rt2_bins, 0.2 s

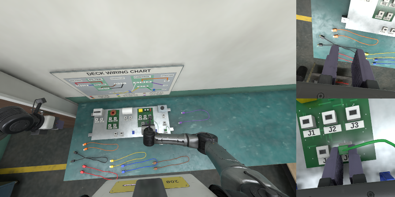R 304 -8 58, 55 1 -84, 0 -100 0, 13. L 300 450 337, 0 0 -100, 0 -100 0, 24. Base. Head -4 69. Camera 216 -4 852, 36 -2 -93, -6 -100 0

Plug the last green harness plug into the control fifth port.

0 128 128 126 127 129 128 255 128 128 128 128 128 128 190 128 128 128 128 128
